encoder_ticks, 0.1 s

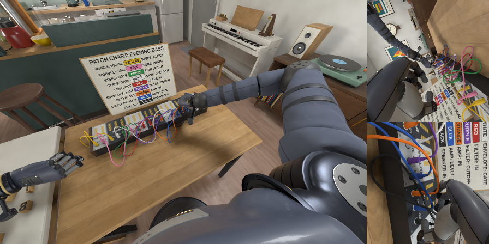R joints 94 50 -122 106 24 -44 42, 607 -260 83, 38 -43 -82, 76 66 1, 27, tips 16 17 107, 16 76 108, 6 43 75, -10 40 66, -22 39 59. L joints 24 92 -51 116 -8 39 -4, 444 267 179, 81 -45 -37, 49 87 0, 10, tips 18 -29 107, 17 -65 108, 7 -43 74, -10 -40 66, -21 -39 59. Torso joints 658. Base. Camera 121 -29 603, 58 -24 -78, -38 -93 0
3114,2619,659,3249,2320,1547,2531,27,16,17,107,16,76,108,6,43,75,-10,40,66,-22,39,59,2322,3090,1470,3369,1954,2488,2000,10,18,-29,107,17,-65,108,7,-43,74,-10,-40,66,-21,-39,59,658,0,0,2048

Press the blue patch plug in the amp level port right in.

3110,2617,660,3246,2317,1548,2533,17,17,25,106,17,71,107,6,43,74,-10,40,65,-21,39,59,2322,3090,1470,3368,1954,2489,2000,10,17,-29,106,17,-65,108,6,-43,74,-10,-40,66,-21,-39,59,658,0,0,2048
